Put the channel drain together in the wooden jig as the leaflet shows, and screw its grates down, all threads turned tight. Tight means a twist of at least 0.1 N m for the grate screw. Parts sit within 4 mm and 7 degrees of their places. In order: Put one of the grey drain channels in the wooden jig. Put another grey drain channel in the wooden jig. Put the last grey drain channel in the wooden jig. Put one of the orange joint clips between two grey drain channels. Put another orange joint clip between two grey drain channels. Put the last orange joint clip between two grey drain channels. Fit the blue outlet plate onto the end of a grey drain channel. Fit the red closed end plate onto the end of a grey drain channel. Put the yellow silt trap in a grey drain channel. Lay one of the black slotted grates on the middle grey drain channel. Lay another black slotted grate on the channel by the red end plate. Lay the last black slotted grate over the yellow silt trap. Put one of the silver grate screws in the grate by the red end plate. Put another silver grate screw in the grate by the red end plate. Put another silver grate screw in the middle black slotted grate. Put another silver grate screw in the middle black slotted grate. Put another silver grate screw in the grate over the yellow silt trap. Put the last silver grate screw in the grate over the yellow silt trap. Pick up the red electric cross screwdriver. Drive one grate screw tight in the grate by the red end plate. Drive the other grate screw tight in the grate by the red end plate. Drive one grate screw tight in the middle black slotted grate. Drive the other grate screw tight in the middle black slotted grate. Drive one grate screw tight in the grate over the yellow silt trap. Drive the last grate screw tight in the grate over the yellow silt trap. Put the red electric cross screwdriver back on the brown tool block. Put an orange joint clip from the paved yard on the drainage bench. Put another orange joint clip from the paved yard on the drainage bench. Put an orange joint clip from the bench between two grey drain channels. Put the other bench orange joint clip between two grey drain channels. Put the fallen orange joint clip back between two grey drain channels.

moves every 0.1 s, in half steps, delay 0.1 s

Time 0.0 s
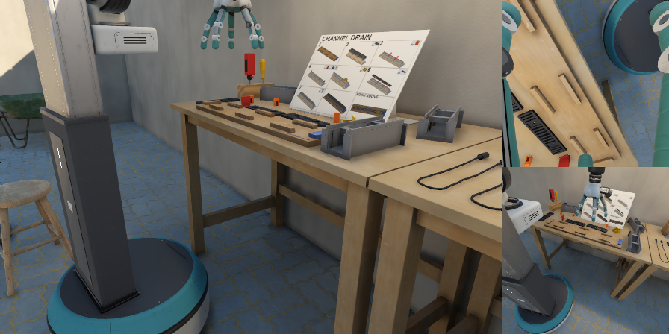C520 R486498505500600500431500572158t500410647i585472647m553573647r447573647l415472647e410373528

hold
Ri502499499l498499499
Ri510497495l490497495
Ri519494489l481494489
Ri518494489l482494489
Ri516495489l484495489
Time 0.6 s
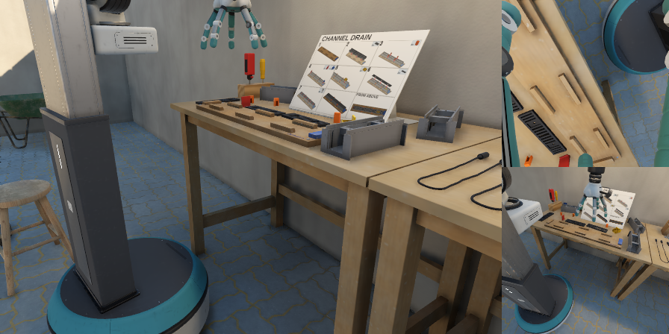C520 R486498505500600500431500572158t500410647i601467638m553573647r447573647l399467638e410373528

Ri512496491l488496491
hold
hold
R498498500
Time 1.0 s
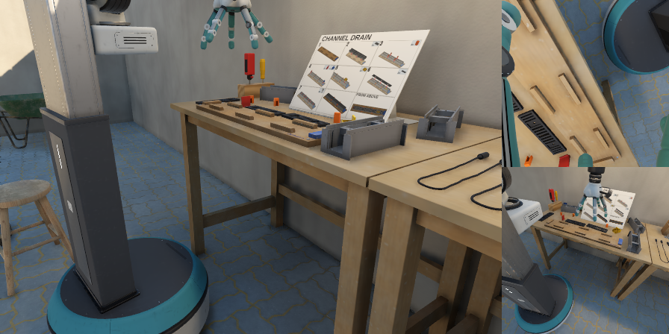C520 R486498505500600500431500572158t500410647i613463629m553573647r447573647l387463629e410373528

R498496500t500504500m498497500r502497500
R500494500t500507500m496494500r504494500
R500490500t500510500m494492500r506492500
R500488500t500510500m494492500r506492500
Rt500509500m494492500r506492500
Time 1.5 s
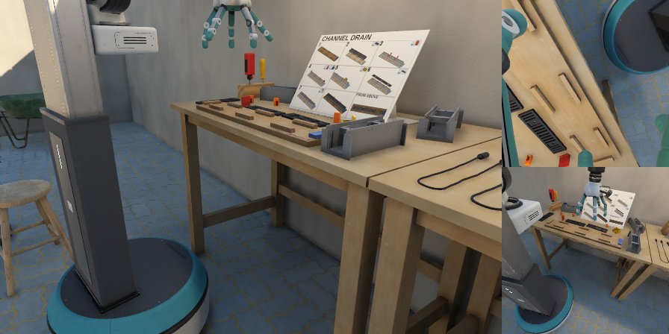C520 R486497505500600500431500572145t500419647i613463629m547565647r453565647l387463629e409372529

Rt500507500m494491500r506491500
Rt500505500m494491500r506491500
Rt500505500m494491500r506491500
Rt500506500m493491500r507491500
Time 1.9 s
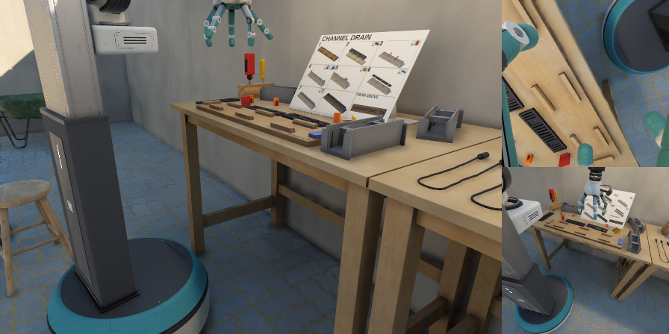C520 R487496505500600500431500572122t500428647i613463629m540555647r460555647l387463629e409372529

Rt500507500m494492500r506492500
Rt500508500m497497500r503497500 B501498500
Rt500508500m498497500r502497500 B503490500
Rt500508500 B507480500
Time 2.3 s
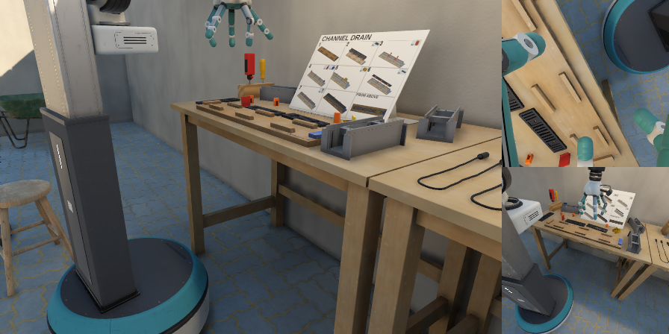C520 R487496505500600500431500572104t500437647i613463629m534547647r466547647l387463629e410372528

Rt500502499i499500501m496495499r504495499l501500501 B511469500
Rt500498500i500501500m499499500r501499500l500501500 B514460500
Rt500500499i500501500l500501500 B517453500
Rt500503500i500500499m501501500r499501500l500500499 B519447500
